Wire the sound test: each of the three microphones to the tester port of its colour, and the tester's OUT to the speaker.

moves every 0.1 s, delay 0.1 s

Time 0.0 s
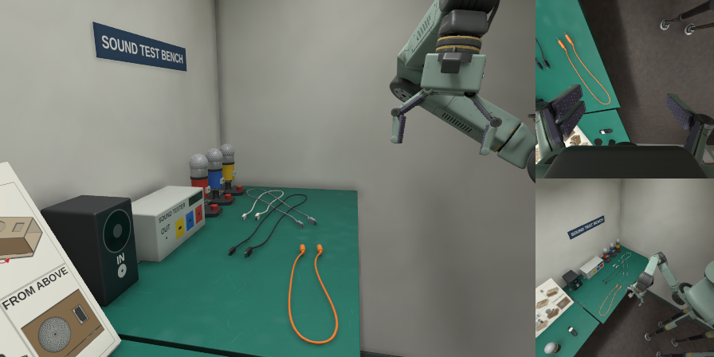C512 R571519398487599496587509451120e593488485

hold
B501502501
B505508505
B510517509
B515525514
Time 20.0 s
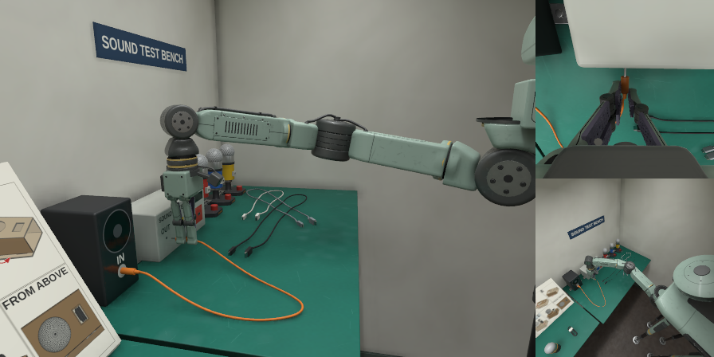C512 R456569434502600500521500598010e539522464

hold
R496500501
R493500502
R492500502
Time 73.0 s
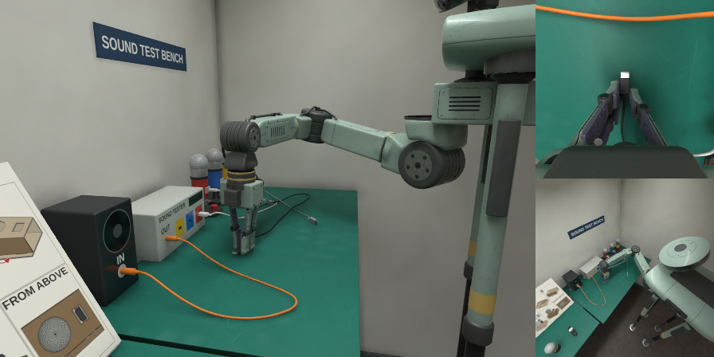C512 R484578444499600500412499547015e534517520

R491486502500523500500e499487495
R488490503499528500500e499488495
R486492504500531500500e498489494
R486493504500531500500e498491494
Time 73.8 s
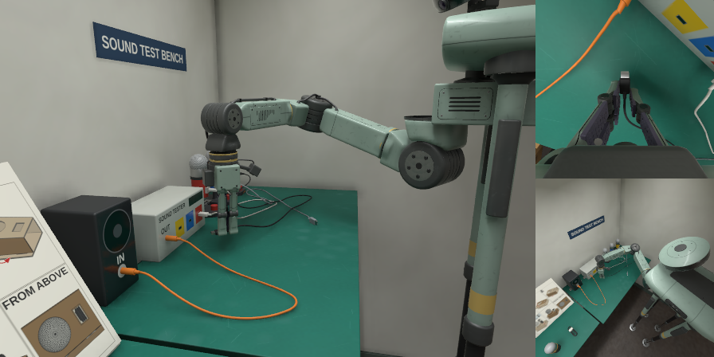C512 R473568447500600501475499597015e532507515

R484497504500530501500e496494493
R482499504500526501500e495497493
R480501505499518500500e493499492
R476504506499510500500
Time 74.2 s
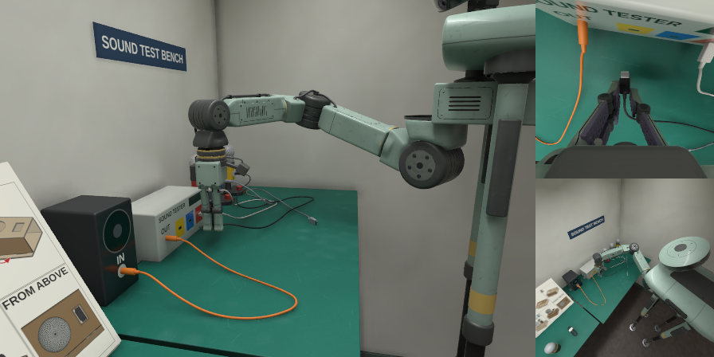C512 R467567448500600501513499599015e530505512

R476506506
R485506503
hold
hold
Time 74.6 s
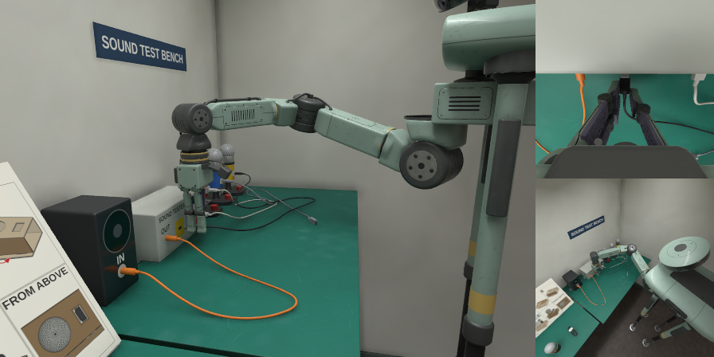C512 R458569450500600500522500597015e527508509

R500499500
R499500501
R496500501
R492499502500500499500
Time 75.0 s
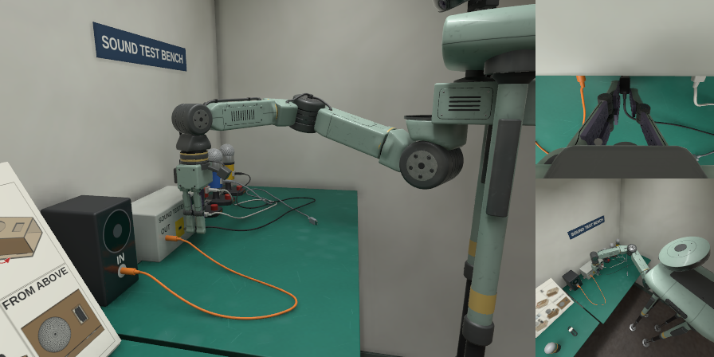C512 R457569451500600500522500598015e526508509

R492499502
R493500501
R493500502
R492500502
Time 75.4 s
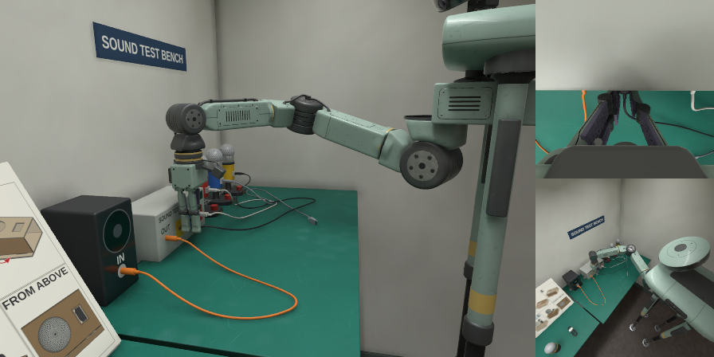C512 R454569451501600500522500598015e524509507

R490500503
R488500503
R490500503
hold
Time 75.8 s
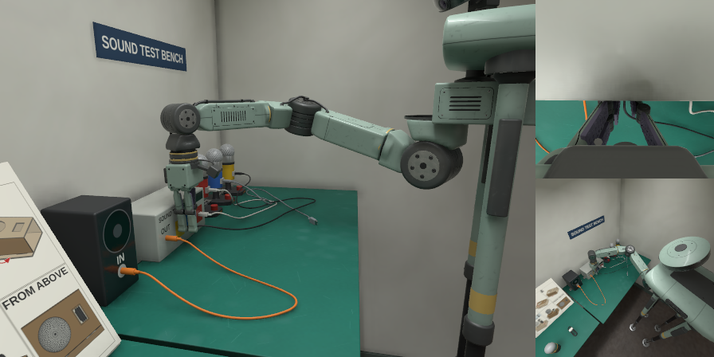C512 R453569451503600500521499598015e523510505

R496500501
R501500500e505493504
hold
R501499500
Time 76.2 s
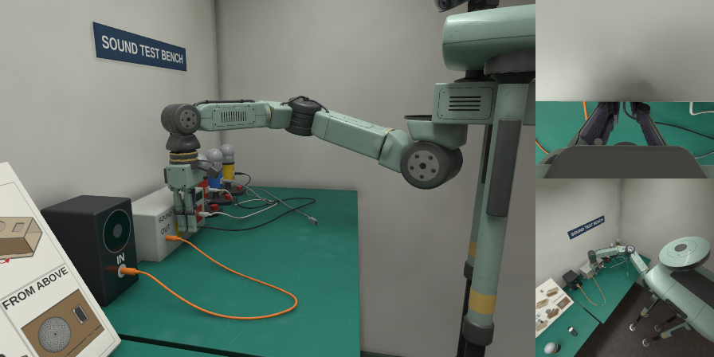C512 R452569451501600500522500598015e524509506

hold
hold
R501498500500500500510
hold
R500498500
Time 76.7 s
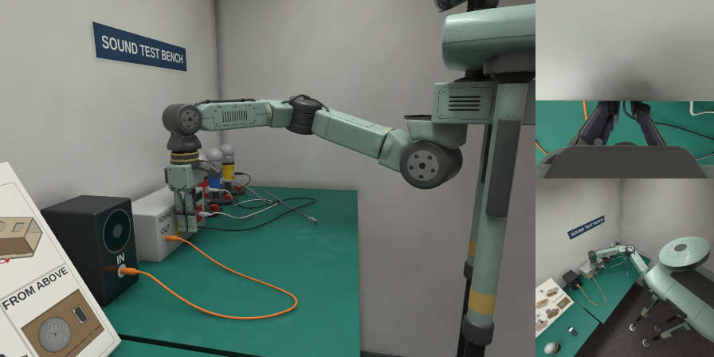C512 R453569451501600500522500598017e524509506

R500498500
R502495500
R505491499500499500500
R511486497500492499500
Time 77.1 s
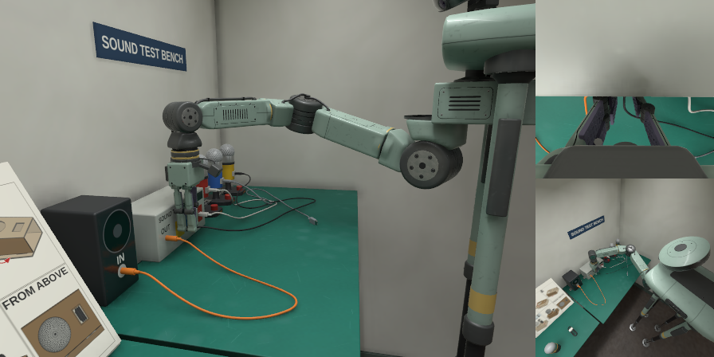C512 R453567451501600500522500598025e525507506

R516482496499483498500
R520483497498476497500
R522486499497472497500e508499509
R524492503497471496500e510501512
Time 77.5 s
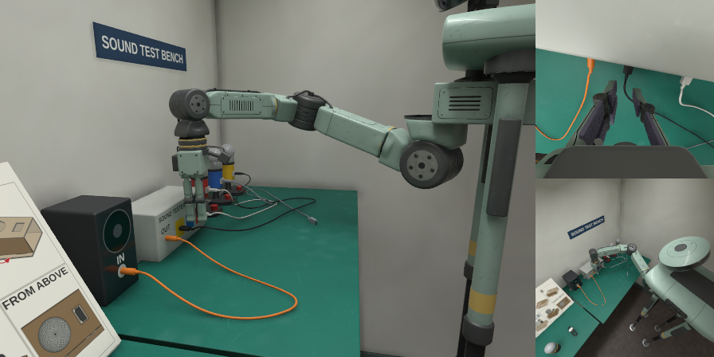C512 R461560450504600499493501600025e528506510

R527495508497470496500e512504515
R531499513497470496500e516507520
R534502518497471496500e518509522
R533504519497471496500e519511522
